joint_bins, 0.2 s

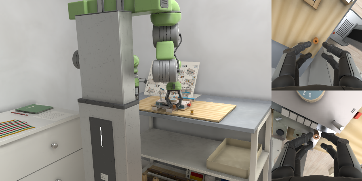R joints -23 -26 94 29 45 -128 131, 434 -48 49, -8 -4 -100, 46 -89 0, 20, tips 19 -17 146, 18 19 146, -18 19 147, -18 -19 147. L joints 5 -53 94 63 48 -131 73, 391 222 63, 0 0 -100, -87 -50 0, 29, tips 18 23 147, 18 -22 147, -18 -22 146, -18 22 147. Torso joints 692. Base. Camera -973 -783 485, 79 58 -21, 58 -81 -5

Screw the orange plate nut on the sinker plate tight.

128 125 130 129 128 128 128 45 128 128 128 128 128 128 128 128 128 128 128 128 128 129 128 127 128 128 128 60 128 128 128 128 128 128 128 128 128 128 128 128 128 128 128 128
